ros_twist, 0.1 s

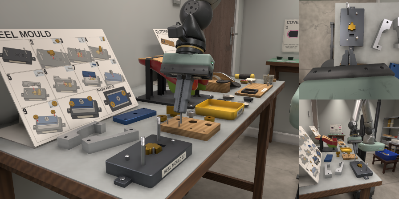R 371 -304 891, 41 4 -91, 10 -100 0, 3. Camera 919 -36 1060, -82 -52 -24, -54 84 -1

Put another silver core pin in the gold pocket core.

twist: {linear: {x: 0.256, y: 0.016, z: 0.008}, angular: {x: 0.00, y: 0.00, z: 0.00}}
gripper: {position: 0.000}
